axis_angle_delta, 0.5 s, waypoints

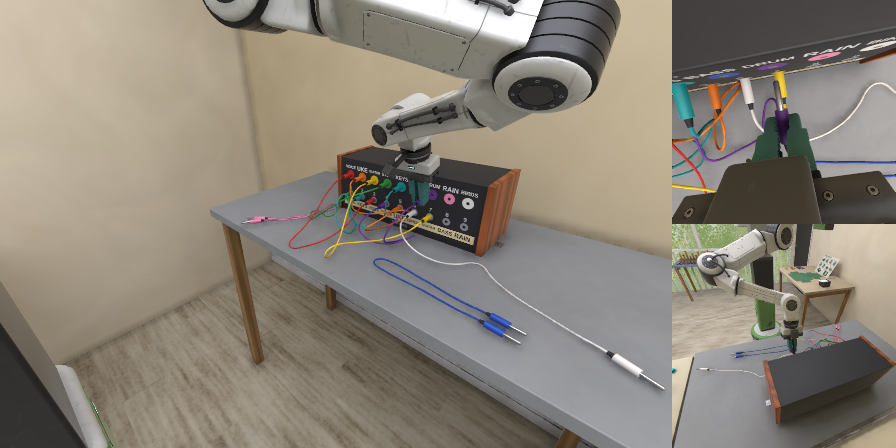R 721 -78 985, 30 -2 -95, -6 -100 0, 12. Base. Camera 18 -404 1289, 67 59 -45, 65 -76 -3

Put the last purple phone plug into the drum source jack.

position: 0.9 0.0 0.0; rotation: 0.05 1.00 -0.02 2.4; gripper: 0.0
